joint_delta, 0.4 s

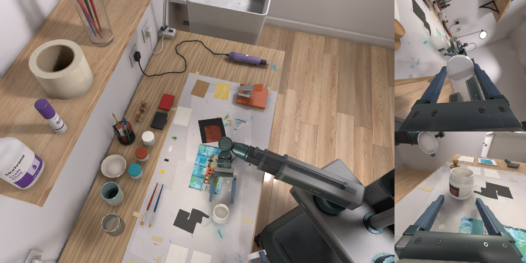R joints 55 62 41 69 -108 84, 472 -398 23, 55 77 -34, 81 -58 -1, 80. L joints -9 60 43 90 -96 165, 486 -140 104, -26 -97 0, -25 7 97, 66. Torso joints 375. Camera 741 -158 1252, -25 -41 -88, -87 50 1

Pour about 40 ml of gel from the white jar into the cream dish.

R444493493506554516500 L500500500500500500490
